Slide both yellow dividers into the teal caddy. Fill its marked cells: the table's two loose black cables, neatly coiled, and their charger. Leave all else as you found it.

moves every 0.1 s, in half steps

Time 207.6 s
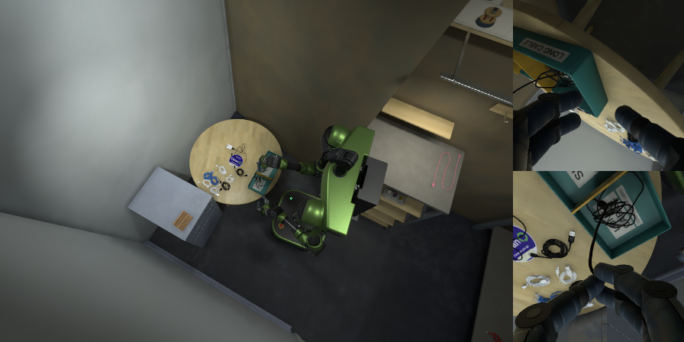C569 R512940421471595488551505414000t500496645i512505648m488503646e619915411 L515979371473559576436548440030t500524646i512477646m488477647e595907281

R506454499477498524500 L484494526488484527500
R506458499479498524500 L481480531494486534500
R504470499486498518500 L483470533500488535500
L489466531503490532500
R502494500 L495466530506494527500
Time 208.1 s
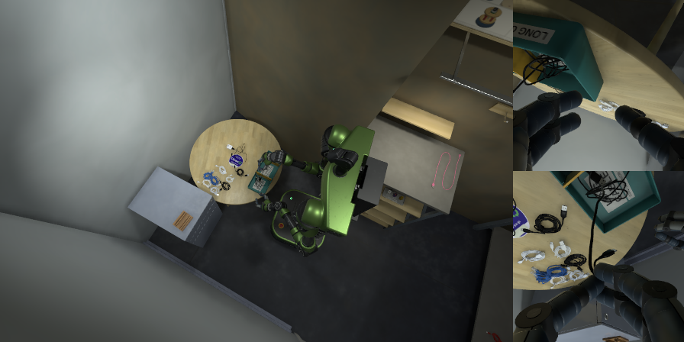C569 R512931421457587474552500415000t500496645i512505648m488503646e625914409 L511976378452555568435529430030t500524646i512477646m488477647e584909279

L495464530508494527500
L497460531512496526500
L502454533515498527500
L506450535515498527500
L509446537517500529500
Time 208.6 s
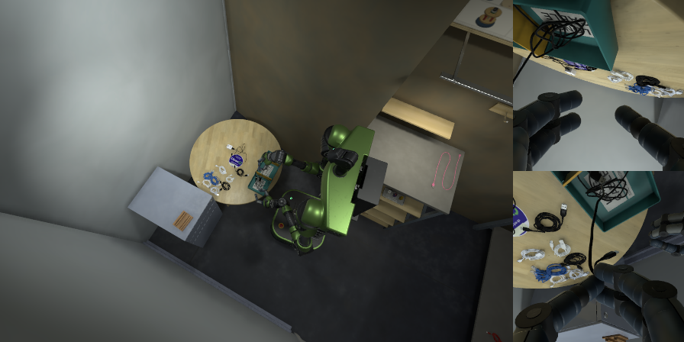C569 R512931421457586474552500415000t500496645i512505648m488503646e625914409 L510967384441539570432522430030t500524646i512477646m488477647e579910280

L515442538519502528500
L521440538523504527500
L526436539525504529500
L528438539525504527500
L521454528519504520500
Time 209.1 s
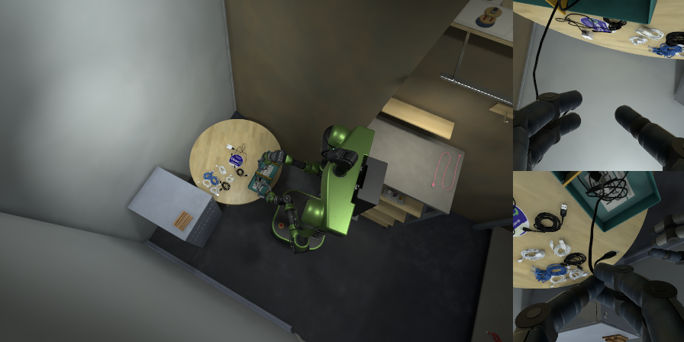C569 R512931421457586474552500415000t500496645i512505648m488503646e625914409 L514956392437518575427518434030t500524646i512477646m488477647e574911283

hold
L503492503
hold
hold
hold
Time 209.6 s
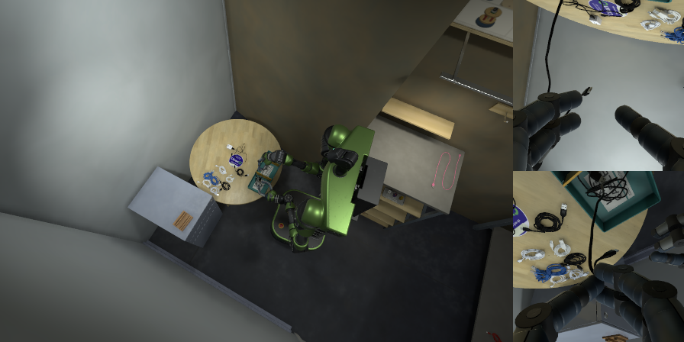C569 R512931421457586474552500415000t500496645i512505648m488503646e625914409 L515951395437509577425518436030t500524646i512477646m488477647e573911283

hold
hold
hold
L501500498
hold
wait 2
